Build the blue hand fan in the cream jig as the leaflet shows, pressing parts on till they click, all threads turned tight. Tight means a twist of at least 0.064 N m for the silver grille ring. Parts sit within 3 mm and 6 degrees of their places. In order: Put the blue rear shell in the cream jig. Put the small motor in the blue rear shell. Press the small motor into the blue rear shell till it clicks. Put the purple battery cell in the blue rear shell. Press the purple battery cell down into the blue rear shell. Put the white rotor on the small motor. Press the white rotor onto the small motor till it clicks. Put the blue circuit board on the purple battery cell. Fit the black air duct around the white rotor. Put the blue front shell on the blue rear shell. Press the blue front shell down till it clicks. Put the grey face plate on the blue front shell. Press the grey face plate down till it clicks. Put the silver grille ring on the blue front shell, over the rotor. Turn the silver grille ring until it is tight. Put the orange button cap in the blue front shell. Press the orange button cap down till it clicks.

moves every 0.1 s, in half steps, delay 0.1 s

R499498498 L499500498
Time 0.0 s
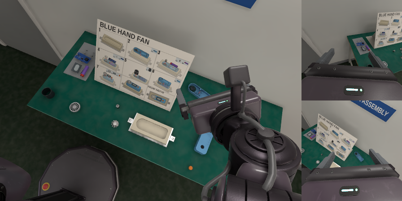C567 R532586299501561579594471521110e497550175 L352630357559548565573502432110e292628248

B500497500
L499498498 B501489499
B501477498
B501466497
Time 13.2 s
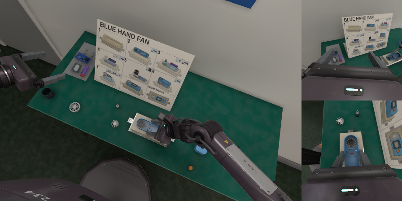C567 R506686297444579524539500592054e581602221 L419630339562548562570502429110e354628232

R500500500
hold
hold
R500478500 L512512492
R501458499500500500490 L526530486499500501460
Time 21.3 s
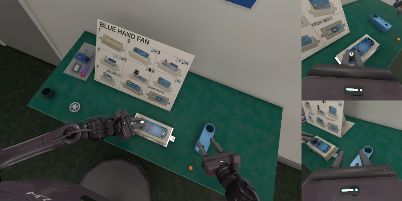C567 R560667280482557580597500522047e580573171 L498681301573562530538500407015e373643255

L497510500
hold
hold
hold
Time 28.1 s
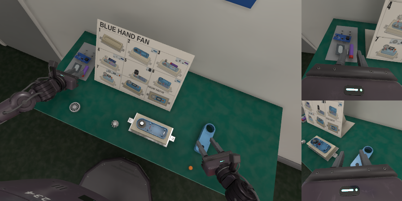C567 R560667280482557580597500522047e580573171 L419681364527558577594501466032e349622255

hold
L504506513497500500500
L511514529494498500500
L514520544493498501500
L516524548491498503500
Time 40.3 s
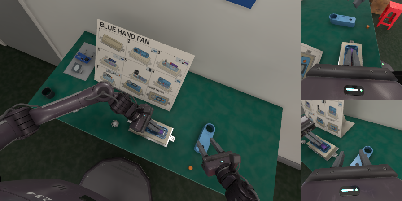C567 R560667280482557580598500522047e580573171 L516681293571563470461500408003e397640288

L494510500e503506492
L492512500e500502497
hold
hold
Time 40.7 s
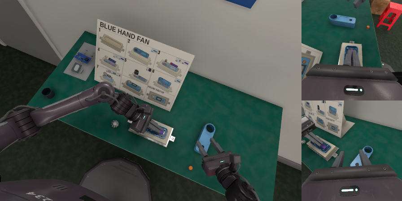C567 R560667279482557580597500522047e580573171 L516682293572563470461500408003e398640286

hold
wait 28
L494498500
L492488500
L487482504
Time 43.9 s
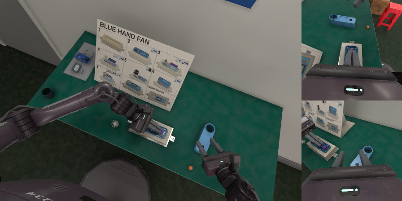C567 R560667280482557580597500522047e580573171 L516681293571563469461500408003e398640287

L476484509
L460490513
L453496517
L460500516
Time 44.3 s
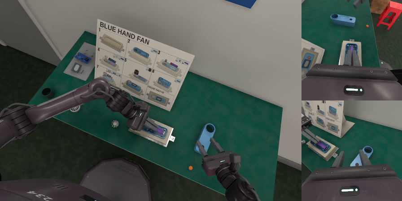C567 R560667280481557580597500522047e580573171 L511679295571564470461500408003e394639288

L471500511
L484500504
hold
hold
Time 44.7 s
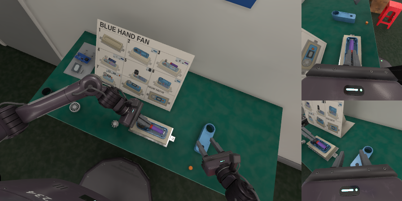C567 R560667280482557580597500522047e580573171 L505679298571564470461500408003e389637288

hold
hold
L501504499500498497500
L503510497
L503510497
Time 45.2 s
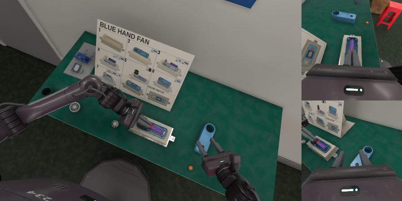C567 R560667280482557580598500522047e580573171 L505680297571563470462500408003e389638287

L503506497
L503504497
L503502497
L503500497
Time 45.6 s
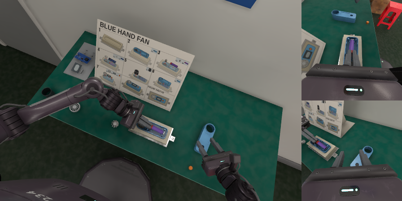C567 R560667280482557580597500522047e580573171 L507681297572563470462500408003e389638287

L503500497
L503500497
L501500499
hold
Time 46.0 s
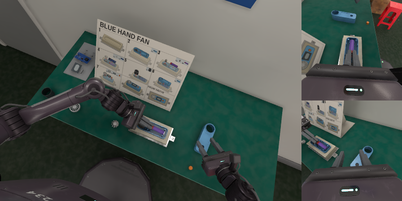C567 R560667280482557580597500522047e580573171 L508681297572563470462500408003e390638287

L499500499
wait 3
L500500497
hold
L502500496
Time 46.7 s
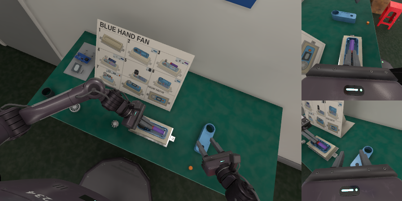C567 R560667280482557580597500522047e580573171 L508681297572563470462500408003e390639287

L503502497
hold
hold
hold
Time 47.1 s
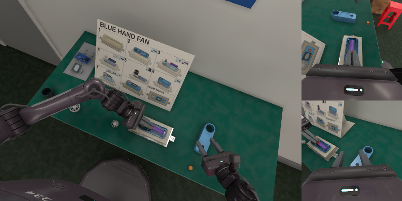C567 R560667280482557580597500522047e580573171 L508681297572563470462500408003e391639287

L506504494
L509506492
L510508490
L514510489
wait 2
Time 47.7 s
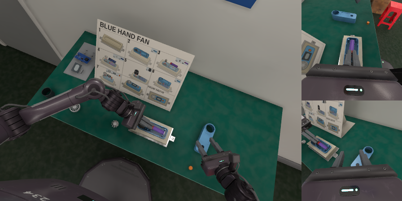C567 R559667280482557580597500522047e580573171 L508682297572563471462500407003e391639287

hold
L507504493
L500498497
L496496498
L494492500500500500519
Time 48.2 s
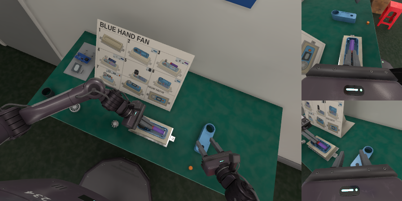C567 R560668280482557580598500522047e580573171 L508681297571563470462500408003e391638287

L500484497501500501500
L509482495503500503500
L524488488505500511500e539502509
L537496484508500517500
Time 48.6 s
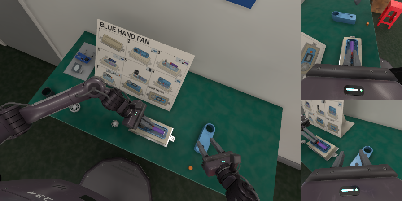C567 R560667279482557580598500522047e580573171 L509679296570565471462500408013e391638288

L533500485507500516500
L521502491505500511500
L509508495
L500516497
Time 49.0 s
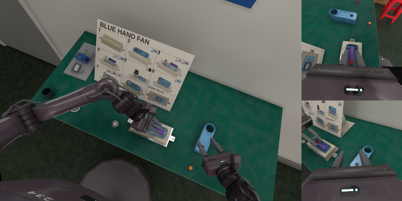C567 R560668280481557580598501522047e580573171 L516679293563574474462500408022e401638291

L496520498
L496518498
L499512499
L499508499
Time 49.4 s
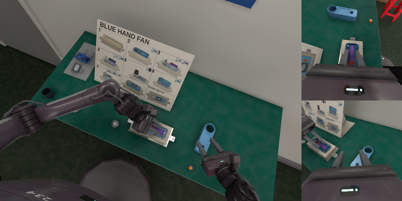C567 R560667280482557580597500522047e580573171 L516683293562574474461501408022e402638290

L499504499
hold
hold
L497498500500500500489
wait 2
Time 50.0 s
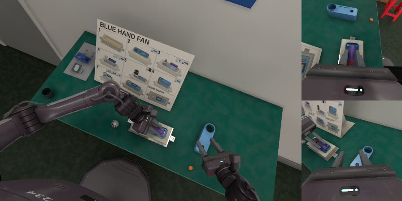C567 R560667280482557580598500522047e580573171 L516684293562574474461500408022e402639290

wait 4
L499500499500500500493
hold
hold
L499498499497500497500
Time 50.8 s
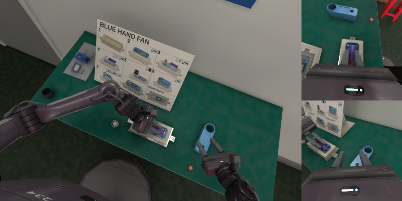C567 R560667280482557580597500522047e580573171 L516684293562574474462500408016e402639290

L499494499496500493500
L499492499496500490500
L499492499497500489500
L499494499497500491500
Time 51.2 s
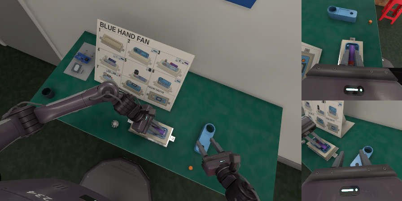C567 R560667280481557580597500522047e580573171 L516684293565570472462500408016e400639289

L499496499497500491500
L499498499497500494500
L499500499499500496500
L499504499499500496500
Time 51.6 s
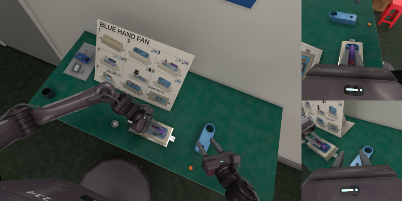C567 R560667280482557580597500522047e580573171 L516683293569566471461500408016e398640287

L499504499499500496500
L499504499499500496500
L499504499497500494500
hold
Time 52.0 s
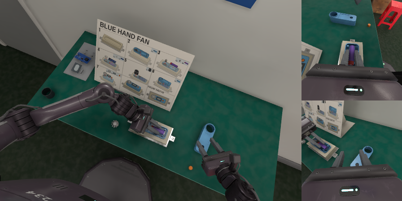C567 R560667280482557580597500522047e580573171 L516684293571564470461500408016e397640287

hold
hold
L499504499499500499500
L499506499
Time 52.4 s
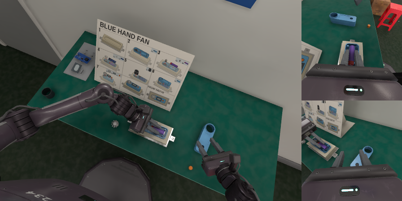C567 R560667280482557580597500522047e580573171 L516684293573562470462500408016e397640286

L499508499500500497500
L499510499500500497500
hold
hold
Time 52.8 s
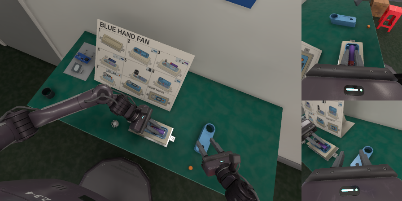C567 R560667280482557580597500522047e580573171 L516684293574560469461501408016e396640285

hold
L497504497
L497504497500500503510
L497502497500500503503
L497500497
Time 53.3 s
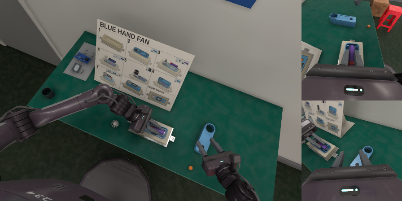C567 R560667280481557580597500522047e580573171 L516685293574560469461500408016e396640286

L497488497
L496472498
L496476501
L497490500499500499500
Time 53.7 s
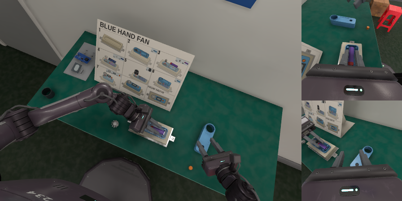C567 R560667280482557580598500522047e580573171 L516681293573561469461500408019e396640286

hold
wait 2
L499498499501500499487
hold
hold
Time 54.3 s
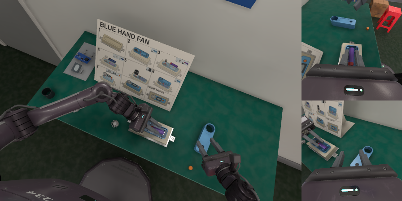C567 R560667280482557580597500522047e580573171 L516681293574560469462500408019e396640286

hold
hold
hold
L496504498
L494512500e504506493
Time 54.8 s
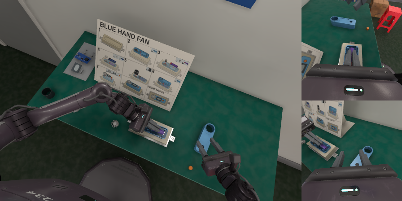C567 R560667280482557580597500522047e580573171 L516681293574560469462500408003e395640286

L494520500
L492526500
L487530501
L484538501
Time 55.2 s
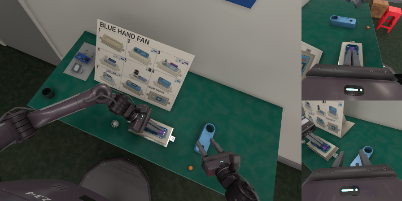C567 R560667279482557580597500522047e580573171 L516683293575559469461501408003e395641285

L483542500
L483542500
hold
hold
